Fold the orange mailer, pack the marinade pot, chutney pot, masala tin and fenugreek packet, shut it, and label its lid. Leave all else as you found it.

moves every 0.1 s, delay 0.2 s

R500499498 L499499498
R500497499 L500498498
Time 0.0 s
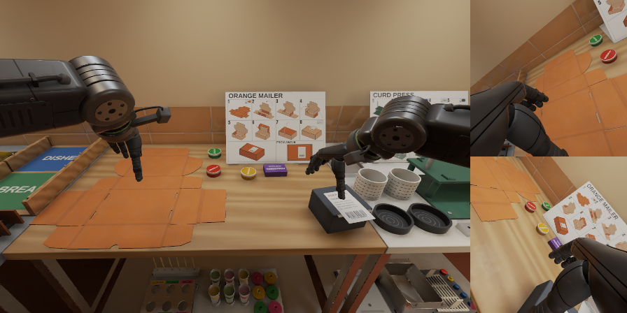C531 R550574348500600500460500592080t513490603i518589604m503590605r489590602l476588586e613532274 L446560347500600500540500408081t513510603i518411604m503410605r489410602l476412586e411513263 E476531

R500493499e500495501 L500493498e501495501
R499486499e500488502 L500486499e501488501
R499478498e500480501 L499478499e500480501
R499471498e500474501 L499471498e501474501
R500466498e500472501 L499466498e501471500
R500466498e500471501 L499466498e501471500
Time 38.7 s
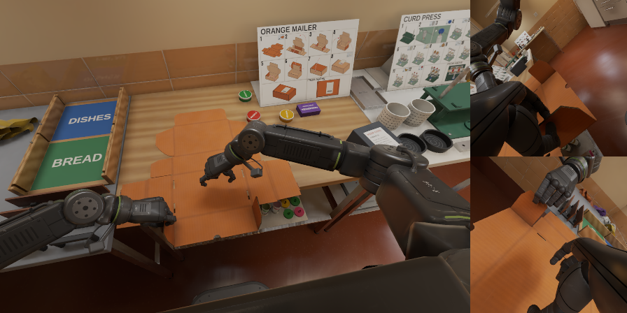C554 R482643331498600498402497481043t513501599i513577601m505536562r492534555l482533550e572590308 L452641298521598504404521482000t515469590i516457592m506462553r491465547l482464543e375580241 E490554

R492533504
R498524501
hold
Ri500501500
hold
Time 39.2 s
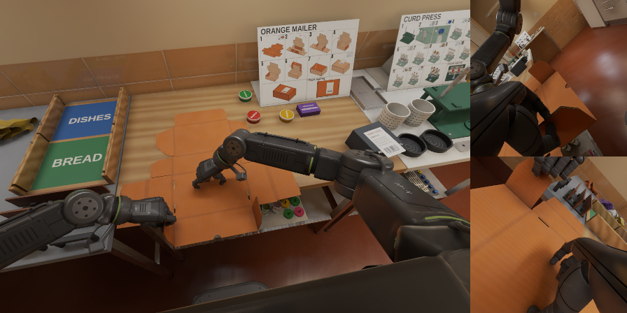C554 R477653334500600500402500481043t513501599i513577601m505536562r492534555l482533550e564594308 L452641298521598504404521482000t514469591i516457592m506462553r491465547l482464543e375580242 E490554

hold
Ri499501500 L499496510498500500500
Rt499500501 L497493520496500499500
L495493529494500499500
L494495533494500499500
L495499535493500499500
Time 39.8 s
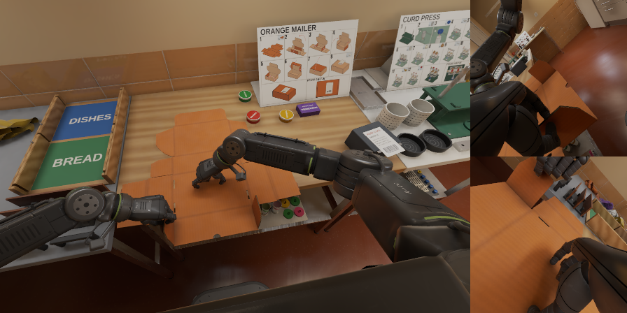C554 R477653335500600500402500481043t512501599i512577600m505536562r492534555l482533550e563594309 L452640302521598502404521481000t515469591i516457592m506462553r491465547l482464543e376581245 E490554

L495504535494500499500e513509528
R503507498499500500500t503499501i501500501 L495509534493500499500
Rt504499501 L496516532493500499500
Ri502499501 L496521530493500499500
L496525526494500499500
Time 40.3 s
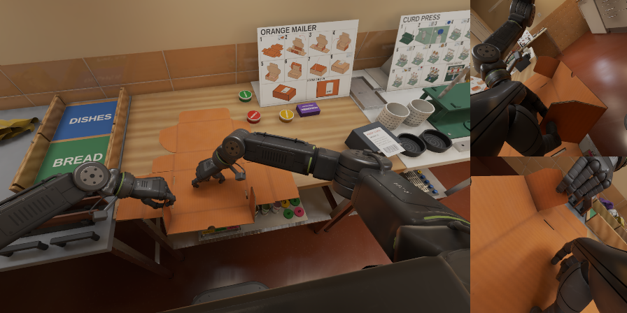C554 R476653335500600501402500481043t510502600i511579600m505536562r492534555l482533550e563594309 L450640314523597493404521480000t516469590i516457592m506462553r491465547l482464543e381585255 E490554

Rt505498500 L497526520495500499500
Rt505498500i502498501 L498524515495499500500t499494498i501507496r500499500
Rt506498500 L499519508t500498499i501503499
Lt500501500i500499500r500501500
Rt506498500 Lt500501500r500501500
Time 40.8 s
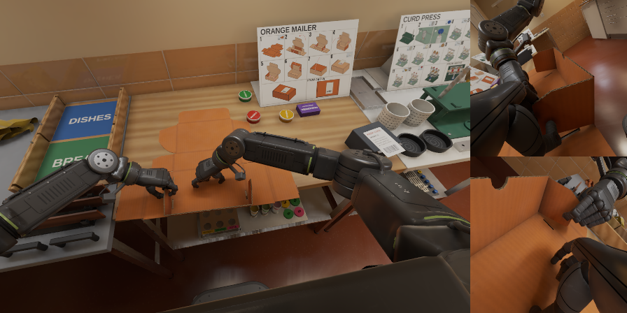C554 R476653335500600500402500481043t511502600i512579600m505536562r492534555l482533550e563594308 L448647323525596485405521478000t516469590i516457592m505461552r491464547l482464543e388589262 E490554

L500504498501500500500t500502500i500498500
Rt507498500i502497501 Lt499506501i499492500m500501503r500500501l500501502
Lt498511501i498487500m500501506r500501505l500501503
Lt498510500i498487500m500502506r500501504l500501503
Lt499507500m500500505l501502504
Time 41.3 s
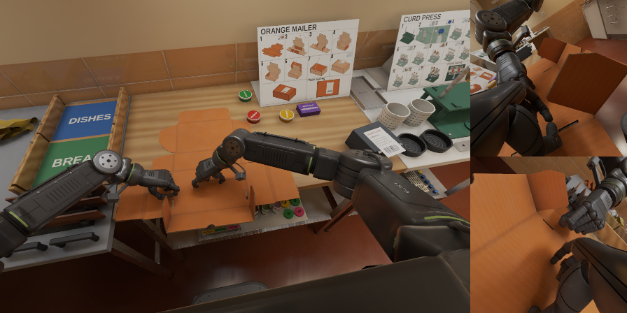C554 R476653335500600500402500481043t512501599i513578601m505536562r492534555l482533550e564594308 L448650323524596484405521477004t515473590i516451592m506463555r491465548l481465544e389590262 E490554

Rt506498501i501497501 Lt500502500m500500504r500499503l500501503
Lr500499503
Li500499500l500500501
Rt507498500 Lr500500502l501500501
hold
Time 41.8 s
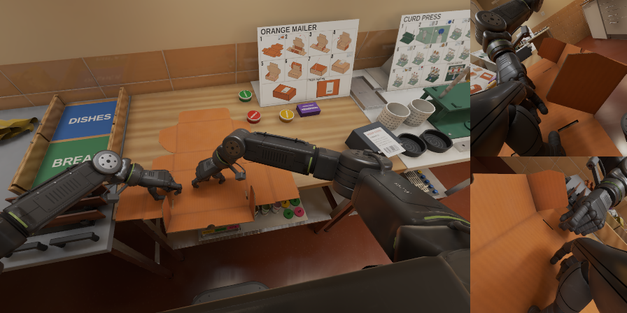C554 R476653335500600500402500481043t512501600i512578601m505536562r492534555l482533550e564594308 L448650322524596484405521477017t514481590i514440592m506463562r492465554l481467548e389590262 E490554

Ri502497500
Lr500501501l500500501
hold
R504505498i501496501 L501497500t499503501i499498500
R509494500499501502500t506499500 L500485503502500502500t497509501i499492500
R514482502499502503500e517492501 L498471505504499503500t498509501i499491500
R519469505499503504500t503500501e524487502 L496459507507498504500
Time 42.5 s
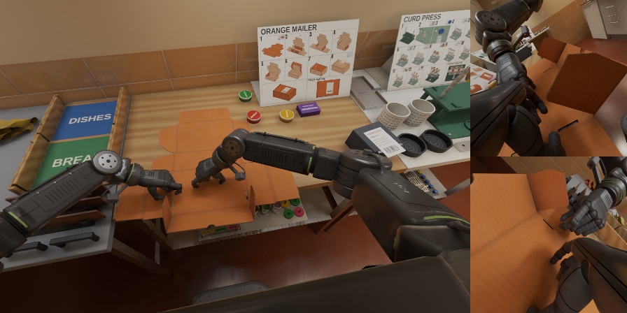C554 R477653334500600500402500481044t515500599i513578601m505536562r492534555l482533550e564594308 L448649323524596485405520477022t513485591i513436592m506463562r492466556l482467550e388590262 E490554

R521461508499503505500t496503498i499498496e526483503 L495455508508498504500t500503500
R526462511499503505500t495506495i499498494 L492460509507497504500
R532468515499503505500t495506494i499498494 L490469512507497504500t501501500
R541477520499504505500t498505495i500497494 L488482516506496503500
R549485525499505504500t499502499i500500499 L486494520505495503500
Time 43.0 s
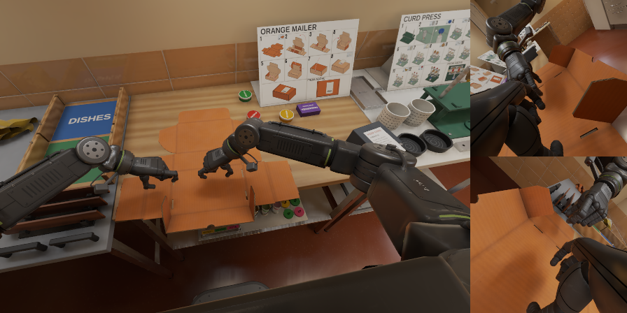C554 R485640338494600499401494485036t514505595i513572595m505536562r492534555l482533550e574589308 L446634326519598494404517476032t512491591i513430592m506463562r492466556l482467550e383583260 E490554

R556492529499506504500t500503501i500497500m500500499r500500499 L484503522505494503500
R559496532499506504500t500501498i500499498m500501500r500499500 L482510524504494504500
R556504535500506503500t500501497i500499498r500500501 L480516526504494504500
R550512537500506502500m500500501r500500501 L478523528503494504500e511505515
R540523541500505500500i500501500 L475531532502495504500
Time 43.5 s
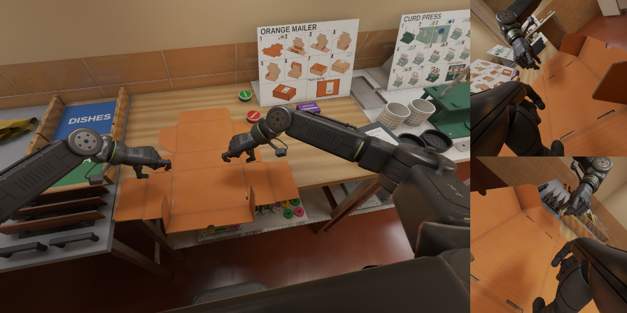C554 R504637349488599499401488492032t513509592i513569592m505537562r492533556l482533550e586586304 L439635335515599501406515471032t513491591i513430592m506463562r492466556l482467550e384582262 E490554

R530533543500504499500 L473537534501495504500
R520537540501503498500 L474540532
R513538532501503498500 L478539526501497503500
R508535520 L486535517
R504530510 L493530508
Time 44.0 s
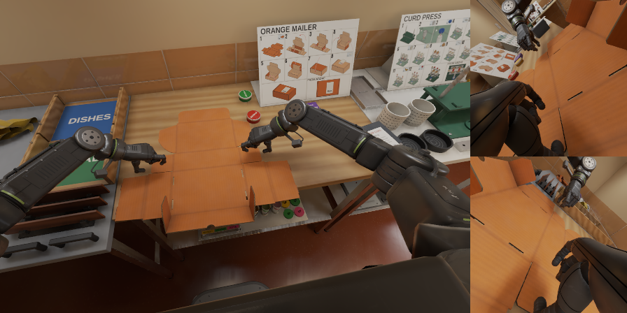C554 R516648364488599499401488497032t513509591i513570592m505537563r492534556l482533550e580589305 L429648347512599503407512466032t513491591i513430592m506463562r492466556l482467550e392587270 E490554

R502521503 L498521502
hold
R500505499
Lt500501500
L500505500
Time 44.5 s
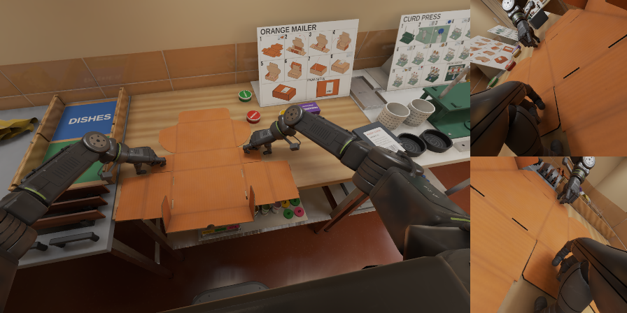C554 R517655368489599500401489499031t512510591i513570592m505537563r492534556l482533550e574591307 L427655351510599504407511465031t512490591i513430592m506463562r492466556l482467550e396590274 E490554

hold
R499503499t501499501 L500503500
R500494499500502500500e507495500 L501494504500502499500
R502486498500503500500t501498501 L502486508500504499500
R503488497500504501500 L502488512500505499500
R504495495500504501500t500499500 L503495511500505500500
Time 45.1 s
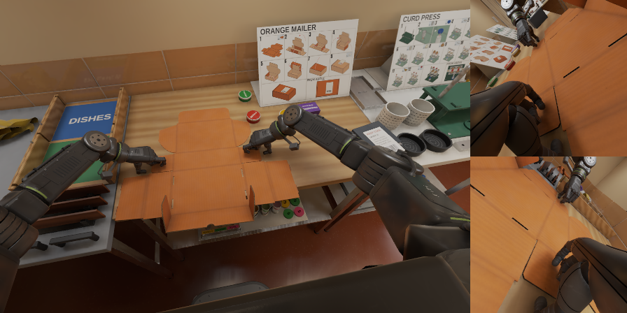C554 R517654367490600500400490500032t513509591i513570592m505537563r492534556l482533550e575590306 L427654351510599504407510466032t513491591i513430592m506463562r492466556l482467550e397589275 E490554

R504506494t500501500 L502506506
R503513496500502500500 L502512503
R501512498 L501512500
hold
Rt499500500 Lt499500500
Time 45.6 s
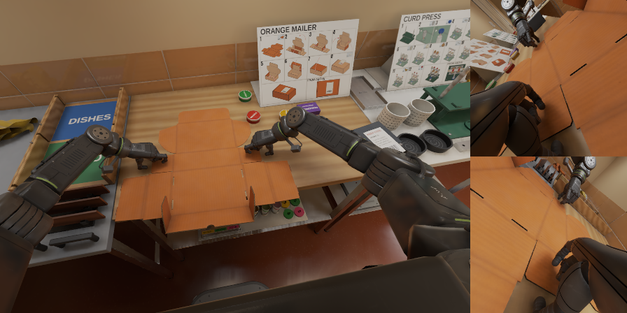C554 R518655366489599501401489504031t513509591i513570592m505537563r492534556l482533550e577591305 L428655354510599503405510470032t513491591i513430592m506463562r492466556l482467550e402589279 E490554

Rt499499500
hold
hold
R492502499t500498500 L507503501
R486501498 L512501502t501501501
R483501498 L516501503
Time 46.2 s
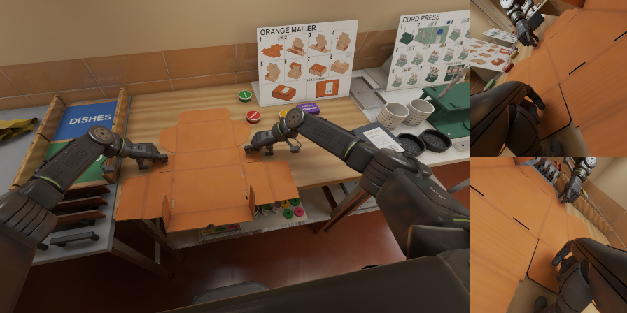C554 R519655367490600501401490504031t512510591i513570592m505537563r492534556l482533550e577591306 L428656355509600503405510470031t512491591i513430592m506463562r492466556l482467550e403589281 E490554

R485501497t501500500 L515501502
R489501497
R494501497500500502500 L506501499500500498500
Lt500499500
R498500498499500504500t502502500 L503501499500500496500
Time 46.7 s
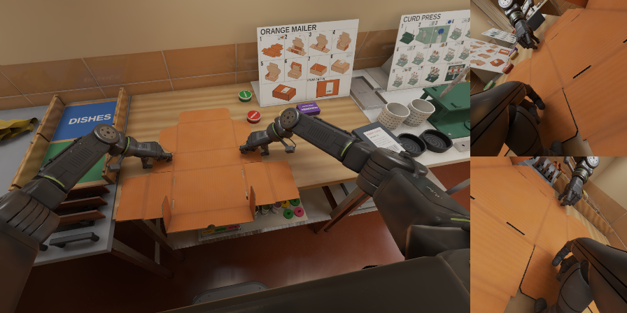C554 R514655366490600501401490504033t512507591i513570592m505537563r492534556l482533550e576591306 L432655356509600503405509470033t513492591i513430592m506463562r492466556l482467550e403589280 E490554

R498498498498500509500 L502499498501500491500
R499495499498500515500 L502496498502500485500t500497500
R499492499497500520500t503503500 L501493498503500480500
R500490499497500522500 L501490498504500478500t500497499
R499488498498500520500t502504499 L502488499503500480500t500496499
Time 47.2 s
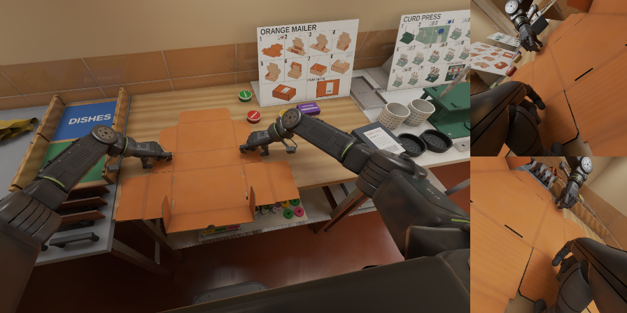C554 R514654366481598499402481504034t512507592i513570592m505537563r492534556l482533550e576593304 L432654355518598504406519470034t512493592i513430592m506463562r492466556l482467550e405591280 E490554

R498488498498500516500t501505499 L503487498503500484500t501496499
R497490497t500506498 L504490498t502495498
Lt502495498
Rt500507498 L504497499500500497500t502494498
Rt500507498 Lt502494498
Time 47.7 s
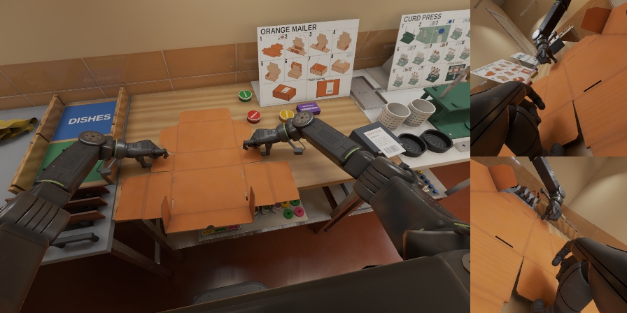C554 R514650366461592497408461505034t513506592i513570592m505537563r492534556l482533550e575596302 L432650355538592507412539471034t512493592i513430592m506463562r492466556l482467550e407592281 E490554

Rt501507497
Lt502494498
hold
R494500498
Rt500506498 Lt502494498
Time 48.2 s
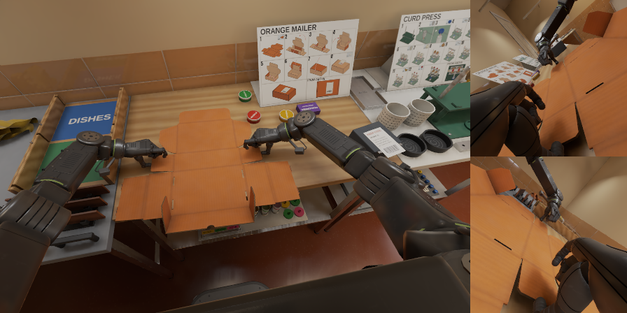C554 R514650366461592496408461505032t513509591i513570592m505537563r492534556l482533550e575596302 L432650355539592507413540471033t512492591i513430592m506463562r492466556l482467550e407591281 E490554

R494499498500500502500 L506499499
R492495498500500504500t500505498 L507495499501500497500
R491490497500500506500 L509490499501500495500
R489487497499500507500 L511487499501500493500t501495498
R487485497499500508500 L513485500501500492500
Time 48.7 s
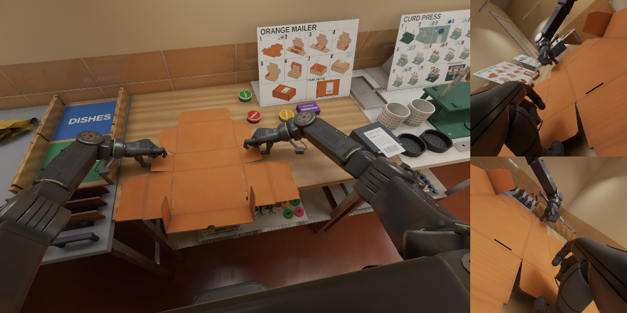C554 R515649366459591496409460505031t513509591i513570592m505537563r492534556l482533550e576596302 L432649355540591507413540471032t513491591i513430592m506463562r492466556l482467550e407591281 E490554

R485485496499500509500 L514485500501501491500t501495498
R484485496499499509500e496501502 L516485500502502491500t502495498
R483487496500497509500t501504499e494501503 L517487500502503491500
R481488496500496508500 L519489501502504492500
R479490496501495507500t502500500 L521490502502504494500t502499499e504500504
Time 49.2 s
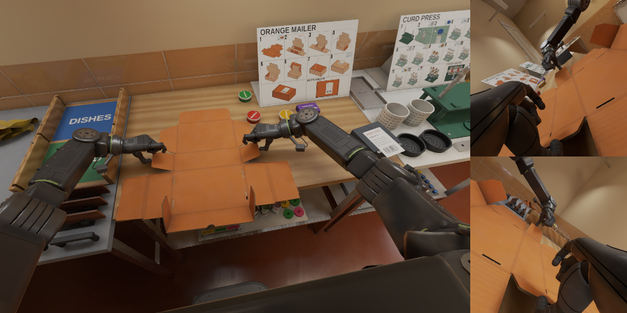C554 R512642366452588496412452506029t512512590i513570592m505537563r492534556l482533550e577595303 L434642356547588508417548473029t512488590i513430592m506463562r492466556l482467550e405591281 E490554

R476490497501494505500 L523490503502505496500t502502500e503499504
R477485498502494502500t500496501 L522485503503505499500t501503501
R475484495503494499500t499496501 L525484500503506501500t499504501
R471489494504494496500 L531489501503506504500t498504501
R465497495504495494500 L535497504502506506500
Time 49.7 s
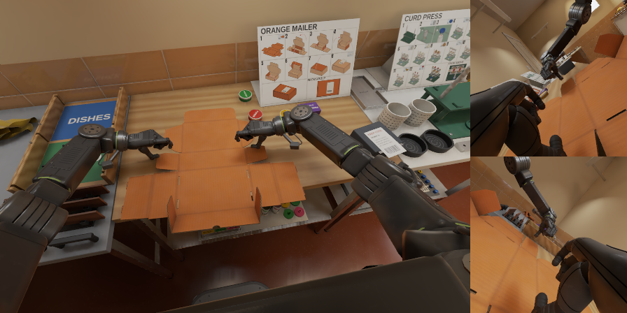C554 R504637364447584494415447499029t513511590i513570592m505537563r492534556l482533550e574595303 L442637356553585508418553479028t515488590i513430592m506463562r492466556l482467550e406590280 E490554

R462510497503496493500 L538510507501504507500
R463521498502498494500 L537521507500502507500
R468531497501499495500 L532530505
R475534496 L525534502
R483532496 L517532500
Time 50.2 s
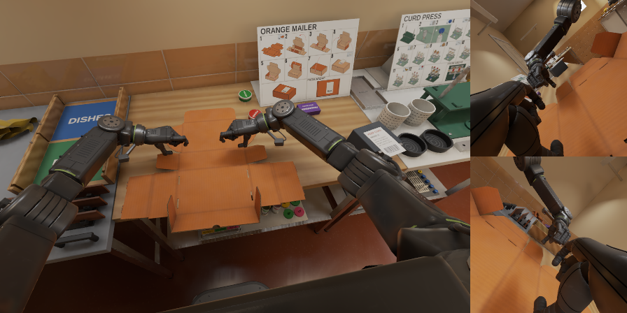C554 R491639363453588494412453492031t513509591i513570592m505537563r492534556l482533550e564595307 L455640359547588506413547485032t513491591i513430592m506463562r492466556l482467550e413591285 E490554

R490526496 L511526499
R495517498 L506517499
R499506498 L502505499500500501500
R505484499501501497500e514493503 L496484498500499504500
R511464499501502495500e533487504 L490463496499499506500
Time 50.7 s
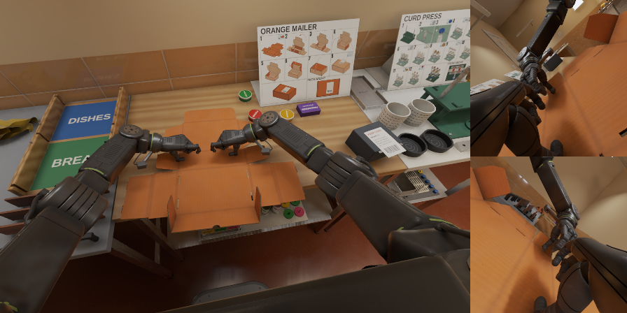C554 R485650363455589494411455492031t513509591i513570592m505537563r492534556l482533550e555597307 L460650360546589506412546485032t513491591i513430592m506463562r492466556l482467550e424592289 E490554

R522451499500504491500 L479451492498496509500e442489477
R530448497499507489500t500499501i500502502 L470448489497493510500t500498500i500502500e440481477
R527456490499507487500t500493508i500508509 L466455489497493511500t501495500i501505500
R516467480500505486500t500493508 L468464493498495511500
R496482467501501485500 L475477498501499511500i500502500
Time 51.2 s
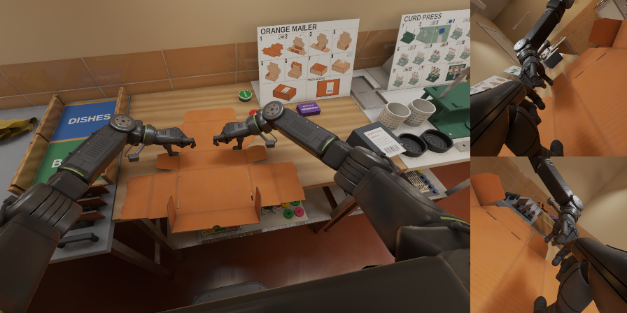C554 R492637363464593497407463496033t513508592i513572593m505537563r492534556l482533550e572590308 L454637359536593506409537480030t513490591i513431592m506463562r492466556l482467550e405588282 E490554

R479494456502497485500t500498502 L481488503503502511500t500497499i500503499r500500499
R466502448502494484500t500499501 L485495506504505510500t500500499i500502500r500499500
R460506444502493484500 L487498507505506510500i501502500r500499500
R458507443502492484500 L488500508505507510500t500497500i501505499m500500499r500500499l500500499
R459507445502493485500 L489500507505507510500t500500501i500501500m499500500r500501500l500501500
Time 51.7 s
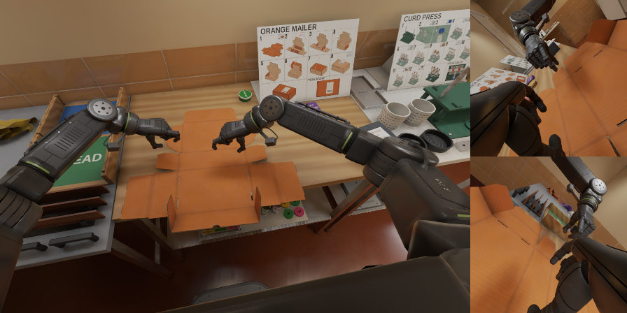C554 R489632350483599498402483495043t513501600i513578601m505537563r492534556l482533550e576585309 L444630359523597508405524481023t513485590i513436591m506463562r492466555l482467550e400582282 E490554

R469505458502494489500 L492500505504505508500i499498500m500500501
R482502474501497493500 L495499503t500501500m500500501
hold
hold
hold
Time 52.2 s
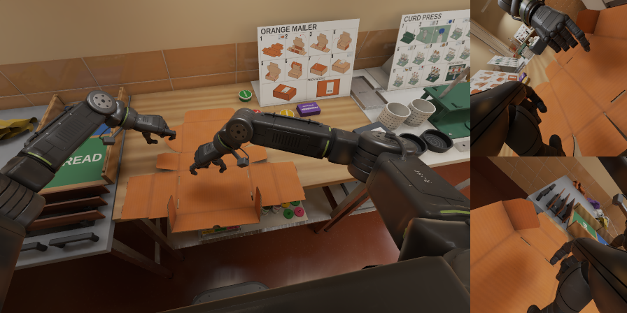C554 R477635334500600500401500488043t513501600i513578601m505537563r492534556l482533550e569585312 L441631362513598512402515488023t513485591i513436591m505463563r492467555l482468550e402580284 E490554

R500499498
hold
R502500500t500502498i500498497 L502500497t500502500i500498500
R517500510499502504500t500505494i500495494 L515502488499500502500t499507502i499492503
R536501522499505509500t500505494i500495494 L532504477497501503500t499512508i499487509
R553501532498507514500t500504495i500495494e543501482 L546506468496501504500t499511508
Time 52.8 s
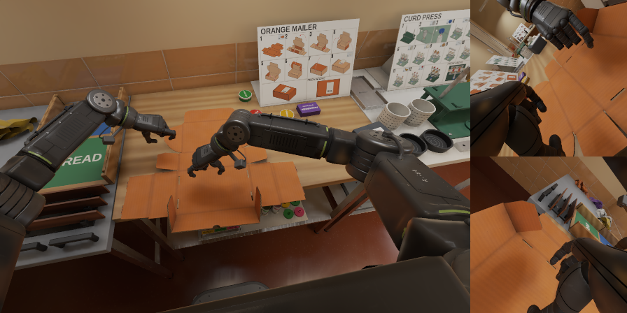C554 R477634333500600500401500487041t513503599i513576599m505537563r492534556l482533550e570585312 L441631362513598512402514488025t513486591i513435591m505463563r492467555l482468550e401580284 E490554

R562502537498508516500t500501501i500498500r500500499 L553507463496501505500t500507506
R566502539497509516500t500505500i500495499m500500498r500500498l500500499 L556508461495500505500
R565502539497509516500t500502498i499500500m500500499r500500499l500499500 L556508461495500504500e502504499
R564503539497509516500t500503499i500498500 L556508461495500504500
R562504538498509516500t500505499i501495499m500500498r500501498l500500498 L555508461495501504500
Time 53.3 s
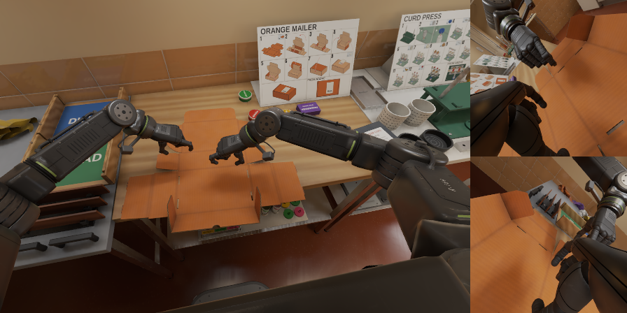C554 R496635346482598497402482497030t513509594i513568593m505537562r492534555l482533549e585586304 L457633350506600507401507488043t513499600i512423600m505463563r492467555l482468550e399583281 E490554

R557507535498508515500t500508499i501492498m500500497r500500497l501500498 L552511462496501504500
R550511531499507513500l501500498 L548516465496501503500
R539516525499505511500t500495498i499506499m500500503r500500502l500500502 L535530474
R529521520499503508500t500492499i499508500l500500502 L522543484498500501500
R519526515500501506500r500500502 L510548491
